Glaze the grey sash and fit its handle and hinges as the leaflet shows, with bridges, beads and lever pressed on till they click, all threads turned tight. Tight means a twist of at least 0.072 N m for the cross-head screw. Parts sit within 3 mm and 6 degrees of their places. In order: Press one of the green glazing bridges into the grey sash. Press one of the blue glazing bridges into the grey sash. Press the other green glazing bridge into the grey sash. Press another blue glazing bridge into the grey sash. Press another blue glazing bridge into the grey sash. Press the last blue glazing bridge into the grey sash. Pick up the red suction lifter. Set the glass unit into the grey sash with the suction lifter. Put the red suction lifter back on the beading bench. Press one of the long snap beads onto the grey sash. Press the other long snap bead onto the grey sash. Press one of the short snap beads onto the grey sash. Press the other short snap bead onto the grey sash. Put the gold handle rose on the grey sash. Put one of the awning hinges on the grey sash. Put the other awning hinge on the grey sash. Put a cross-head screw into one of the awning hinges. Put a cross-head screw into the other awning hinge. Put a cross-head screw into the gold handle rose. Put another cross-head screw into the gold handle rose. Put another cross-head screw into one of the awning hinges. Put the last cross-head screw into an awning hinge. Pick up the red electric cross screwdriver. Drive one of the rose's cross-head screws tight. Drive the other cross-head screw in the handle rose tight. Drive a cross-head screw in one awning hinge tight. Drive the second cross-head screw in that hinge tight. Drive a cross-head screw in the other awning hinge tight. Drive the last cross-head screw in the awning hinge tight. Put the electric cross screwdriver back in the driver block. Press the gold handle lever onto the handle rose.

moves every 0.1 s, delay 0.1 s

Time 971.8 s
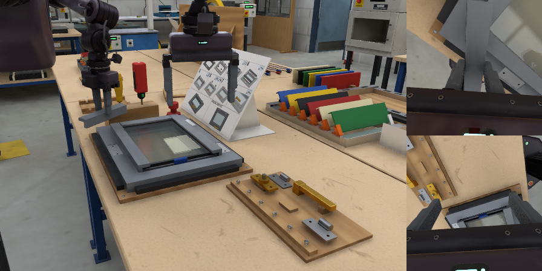C522 R498551413500600500402500482110e484462343 L424587505499600500585501447030e376498560

L548498454500517500500e595477473
L549499458500516500500e581473466
L550499461500513500500e565482461
L552499464500511500500e552494461
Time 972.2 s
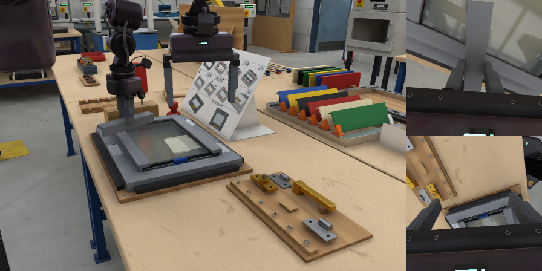C522 R498551413500600500402500482110e484462343 L447587486498600501570502428030e417491550

L554500466499511499500e542500461
L555501468499512499500
L556501470500512499500
L551501474500512499500e528492455
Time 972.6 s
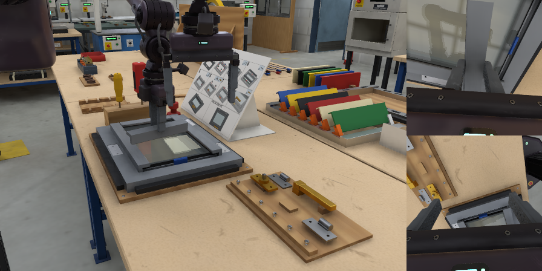C522 R498551413500600500402500482110e484462343 L471587471498600501556502417030e437489532

L542500479500512499500e522487458
L530502486500508499500
L516508492499503499500
L506509498
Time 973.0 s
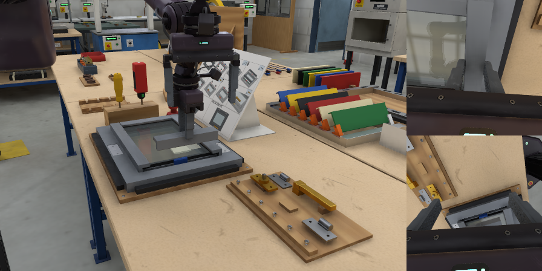C522 R498551413500600500402500482110e484462343 L489588463498600502544502410030e448486514

L501504501
hold
hold
hold
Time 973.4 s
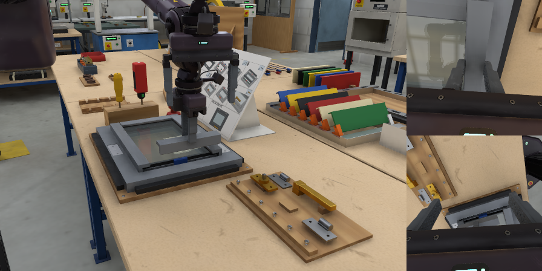C522 R498551413500600500402500482110e484462343 L490591463499600501544502410030e448488513

hold
hold
L497500502
hold
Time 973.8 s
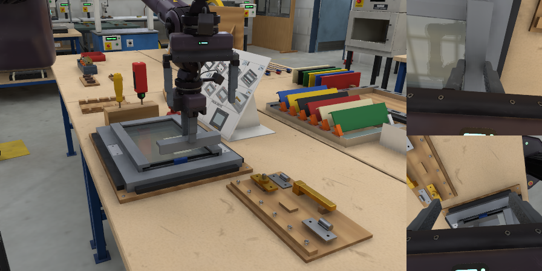C522 R498551413500600500402500482110e484462343 L490591462499600501543502410030e448488513

hold
hold
L490503496501501500500
L482507493
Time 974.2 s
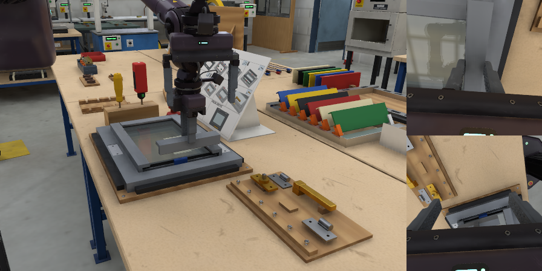C522 R498551413500600500402500482110e484462343 L489591463499600502543502410030e448488513

L483510494
L490510496
L494512498500501500500
L498513500
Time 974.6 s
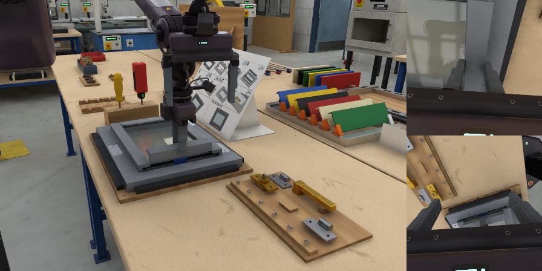C522 R498551413500600500402500482110e484462343 L483596460499600502543503410030e448491513

L499512501
L498511502
L497509502
L498506502
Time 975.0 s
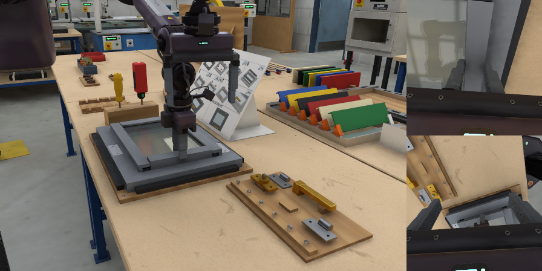C522 R498551413500600500402500482110e484462343 L484601459499600502542502409030e448494512

L498506501
L498506501
L498507501
L498509501
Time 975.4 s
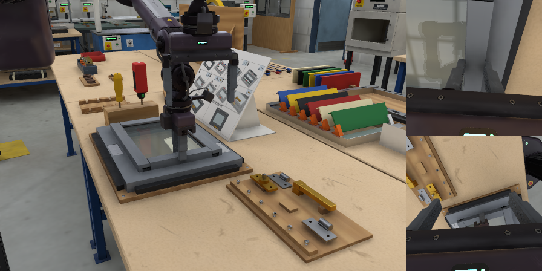C522 R498550413500600500402500482110e484462343 L484602460500600501542501409030e448495512

L498511501
L498512501
hold
L498511501
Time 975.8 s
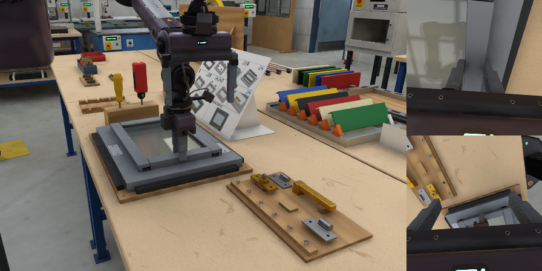C522 R498550413500600500402500482110e484462343 L484602460499600502543502410030e448495511

L498508501
L498504501
L498501501
L498498500
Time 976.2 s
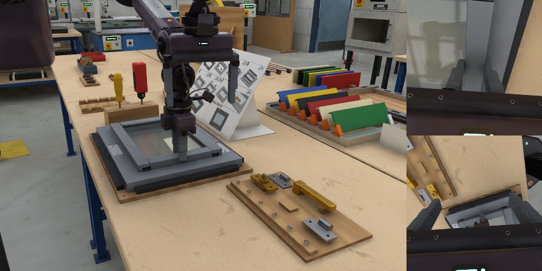C522 R498551413500600500402500482110e484462343 L484602460499600502543502410030e448495511

hold
hold
hold
hold
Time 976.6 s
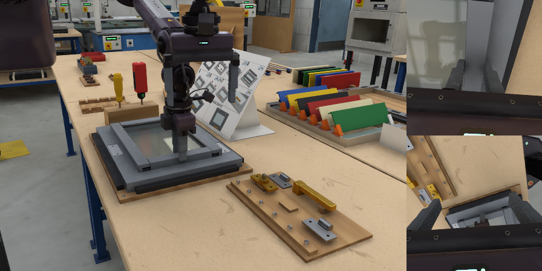C522 R498551413500600500402500482110e484462343 L484602460499600502543502410030e448495512

R498499500500500500460 L498498500500500500510
R498499500500500500460
R498500500500500500460
hold
R498499501500500500460
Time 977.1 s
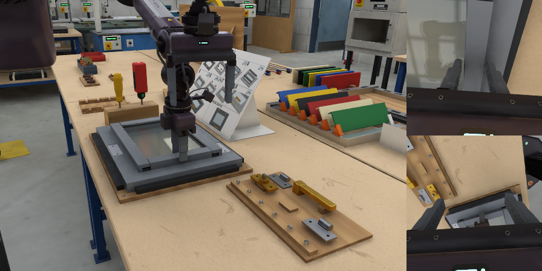C522 R498551413500600500402500482090e484462343 L484601459499600502542502409040e448495512

R499499501500500500460
R499500501500500500460
R499500501500500500468
R498499500
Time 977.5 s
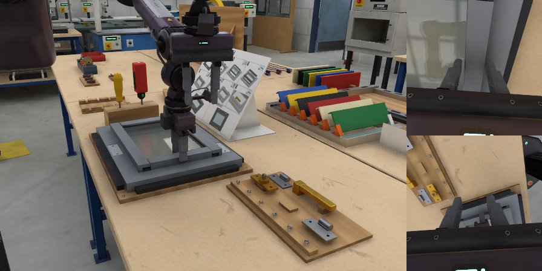C522 R498551413500600500402500482032e484462343 L484601460499600502542502410040e448495512

hold
L498497501
L499487501
L498476501
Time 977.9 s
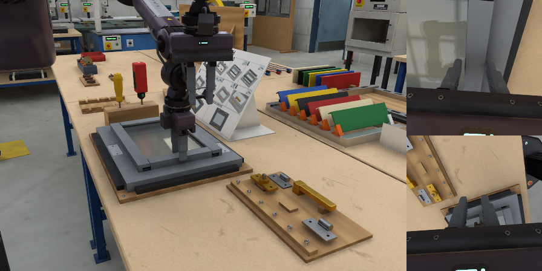C522 R498551413500600500402500482022e484462343 L483600460499600502543502410040e448495512

L495471507
L490470515
L484470526e486477528
L479470536
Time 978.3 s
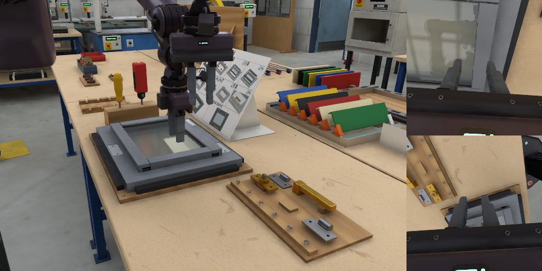C522 R498551413500600500402500482022e484462343 L481588464500600502542502409040e446488518

L476468541
L475467543e468477538
L474469544e463468534
L473470545e458469532
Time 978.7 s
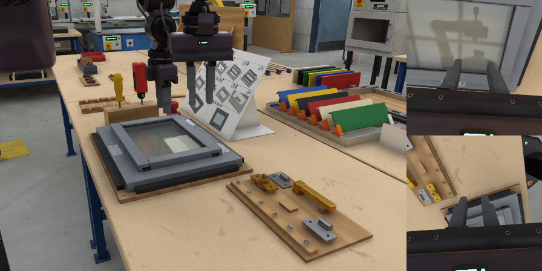C522 R498550413500600500402500482022e484462343 L471574482500600502543502410040e434477535

L473471545499500500500e453481531
L473473546e449487529
L472474548e447483522
R499499501 L472476548e446485517
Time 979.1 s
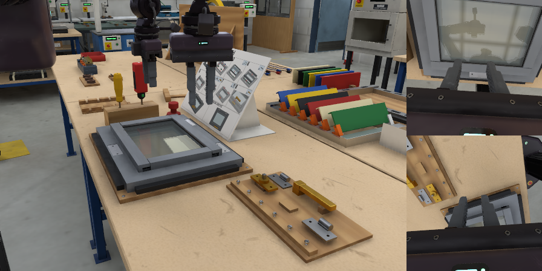C522 R498551413500600500402500482022e484462343 L459561503500600501542501409040e412467549

L474478543e449495514
L477481538e456503511
L484485529e470504507
L490491519500500501500e484503503
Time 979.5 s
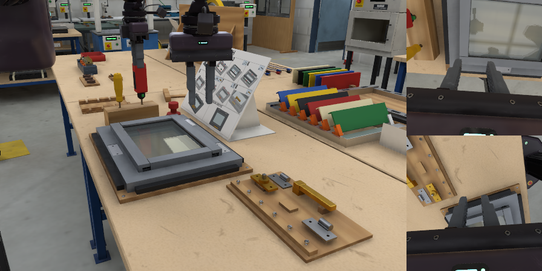C522 R498550413500600500402500482022e484462343 L448552521501600500543500409040e388464556

L495496509
R500501497500499499500
R502505490500494499500
R504511481500487500500
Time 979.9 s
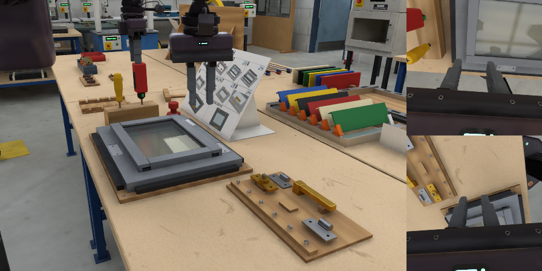C522 R498551413500600500402500480022e484462343 L447550525500600500542500409040e382465557

R508519470500480500500
R511525462500475500500
R512529458500472500500
R513531457500469500500e482535474
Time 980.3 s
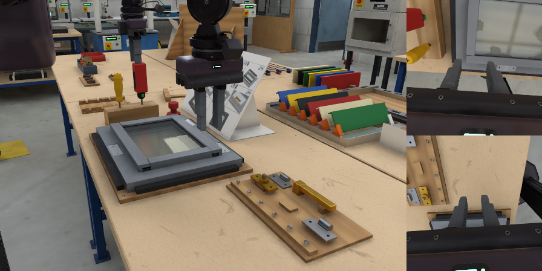C522 R503561399500600500414500449022e479471333 L447550524500600500542500409040e383465557

R512531459500469499500e481536478
R511530460499469499500e482528482
R511529462499469499500e484520487
R511529464500469499500e485514490
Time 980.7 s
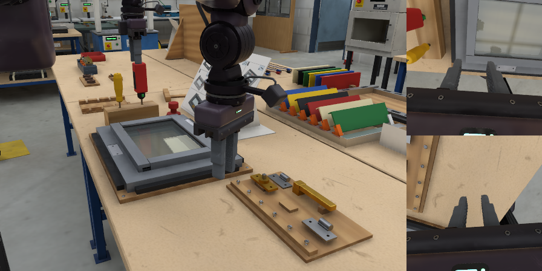C522 R509575380499600500447500415022e470486323 L447550524500600500542500409040e383465557

R510528466500472499500
R509525470500475499500
R506519478500481499500
R503512486500488499500
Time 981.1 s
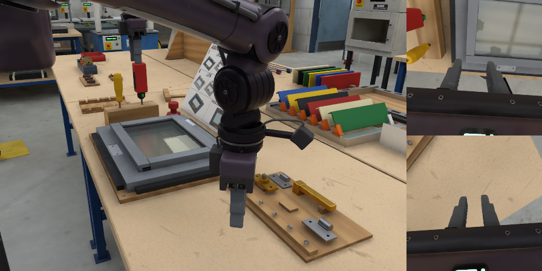C522 R514587366500600500484500401022e464491319 L447550524500600500542501409040e383465556

R501505493499494500500
R499500499499498500500
hold
hold
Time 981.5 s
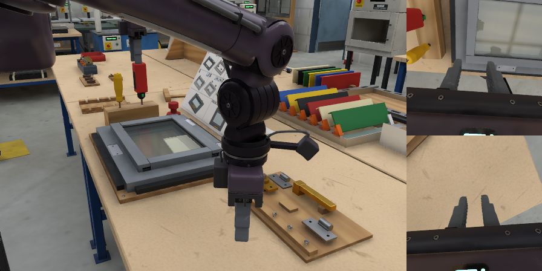C522 R514589363500600500493500400022e464491319 L447550524500600500542501409040e383465556

R499499500
hold
R499499499
hold
hold
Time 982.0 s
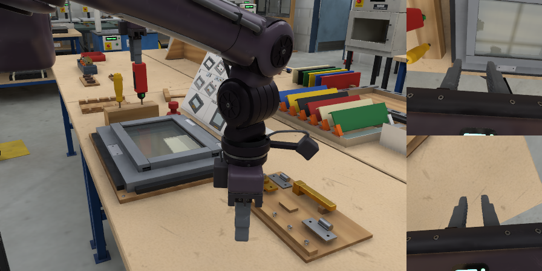C522 R515589363500600500493500400022e464491318 L447550524500600500542501409040e383465556

R499499500
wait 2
B500500503
B502500513
B504500528
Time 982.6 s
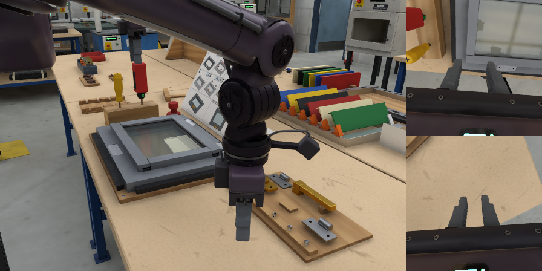C522 R515589364500600500493500400022e464491319 L446550524500600500543501410040e382465556

B505499542
R500499502500500500500 B506499554
R499499501 B507499562
B508500568
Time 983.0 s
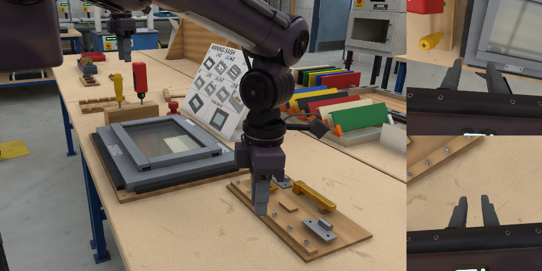C522 R525590384500600500508500400022e479491330 L434550533499600500555501417040e369465556

B509500571
B509499570
B508499565
B507500559
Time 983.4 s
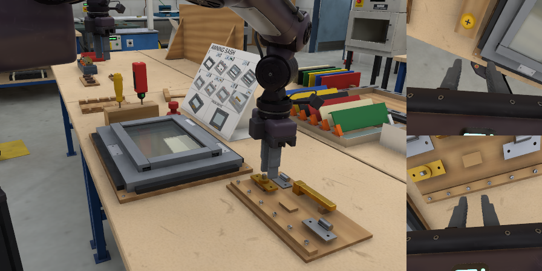C522 R535589416500600500529500404022e501491353 L414551542500600500572500431040e345465550

B506500550
B504499538
B502499523
B501500509
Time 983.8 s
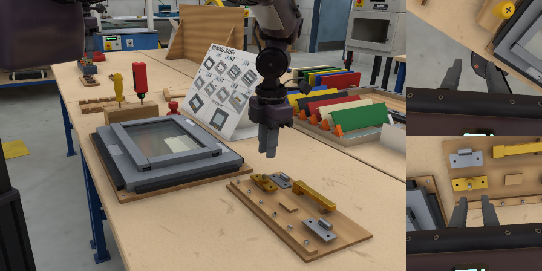C522 R537589438500600500542500409022e513491373 L399551546500600500581500441040e329465543

hold
hold
hold
hold
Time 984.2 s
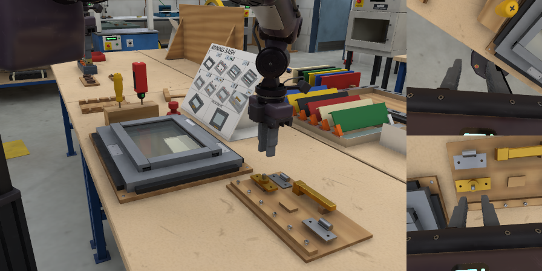C522 R537589439500600500543500409022e514491375 L399550546500600500581501442040e327465542

hold
hold
hold
R499506500
R500512501
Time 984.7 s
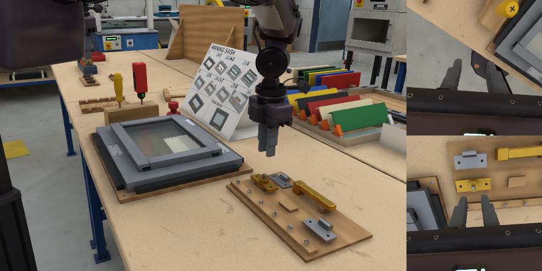C522 R537589439500600500543500409022e514491375 L399550546499600500581501442040e327465542

R500513500500499500500
R499510500
hold
R498500500
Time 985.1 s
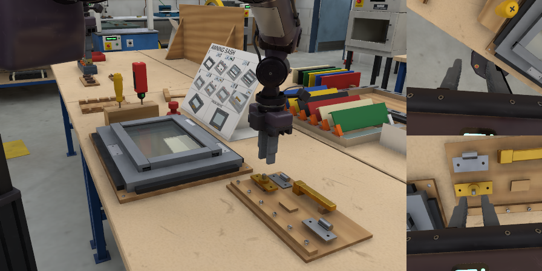C522 R537595439500600500543500410022e516490378 L399550546499600500581501442040e327465542

hold
hold
R499509499
R498519499e505502510
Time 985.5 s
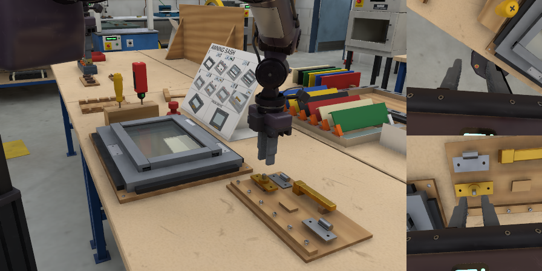C522 R537595440500600500543500410022e516490378 L399550546500600500581501442040e327465542

R498519499e505504509 Le501502501
R499513500
R498510499
R498507500
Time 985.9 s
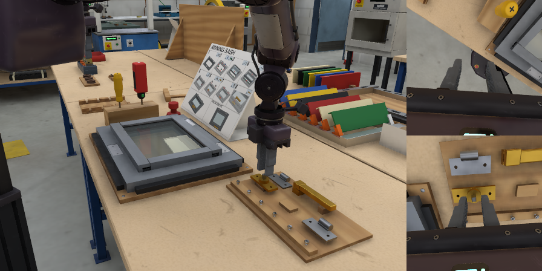C522 R537603439500600500543500410022e518491381 L399550546500600500581500442040e327466542

R499505500
R499505499
hold
hold
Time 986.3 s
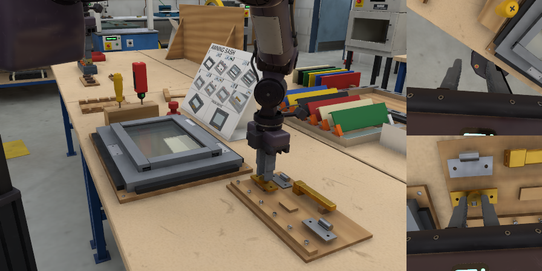C522 R537606439500600500543500410022e519492383 L399550546500600500581501442040e327466543

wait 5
R498499500
hold
R499499500
hold
R499499500500500500478
hold
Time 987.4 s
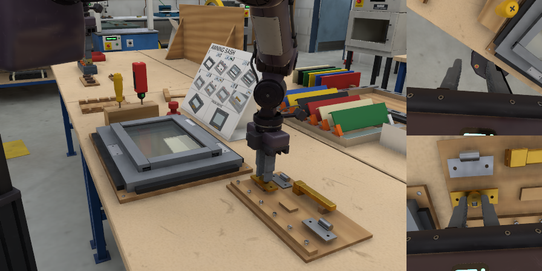C522 R537607440500600500543500410022e519492383 L399550546499600500581501442040e327466543

R499499499
hold
hold
hold
hold
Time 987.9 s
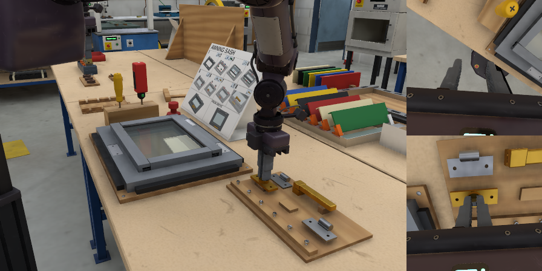C522 R537607439500600500543500410007e519492383 L399550546499600500581501442040e327466543

hold
R499493500
R498483500
R495474501
R489467503
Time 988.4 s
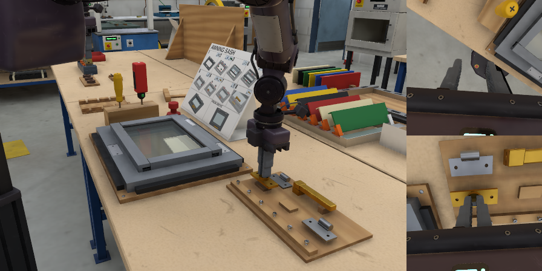C522 R537603440500600500543500410007e518491381 L399550546499600500581501442040e327466543

R478470507
R465481513
R454489519
R446492522
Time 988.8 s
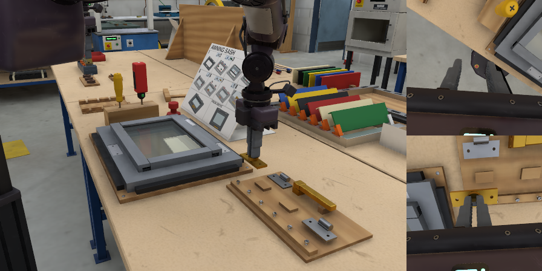C522 R527592443500600500543500410007e516491377 L399550546499600500581501442040e327466543

R442493523e513500526 Le501499501
R441493523e515501534
R439494522e516499545
R441495523e515499556
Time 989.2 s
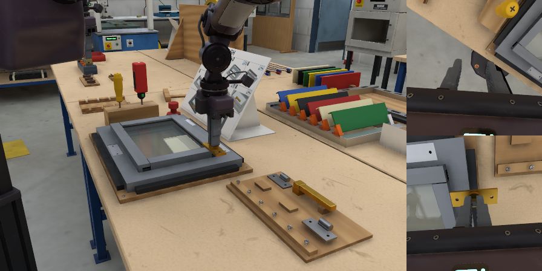C522 R503589453500600500543500410007e521491388 L399550546499600500581501442040e327466543

R441498523e512501566
R442500523e505504573
R442502523e495507579
R441504522e485510581
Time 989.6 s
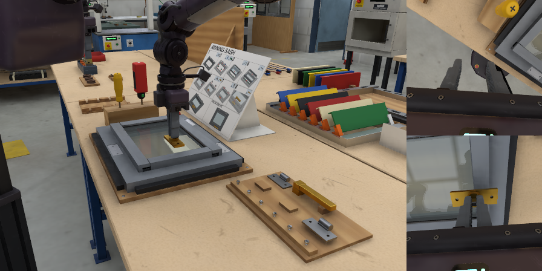C522 R477588464500600500543500410007e526491416 L399550546499600500581501442040e327466543

R441505522e476509579
R441505522e465501578
R447505520e461498566
R456504516e464501548
